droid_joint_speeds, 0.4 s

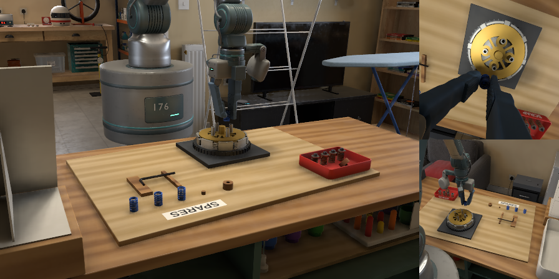R joints -3 36 112 -1 32 5, 539 27 138, 1 -1 -100, 0 100 -1, 17. Torso joints 249. Base. Camera 1462 -563 431, -82 47 -32, 49 87 1

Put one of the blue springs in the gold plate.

[-0.07, -0.04, 0.10, 0.00, -0.05, 0.07, 1.00, 0.000, 0.000, 0.000, 0.000]
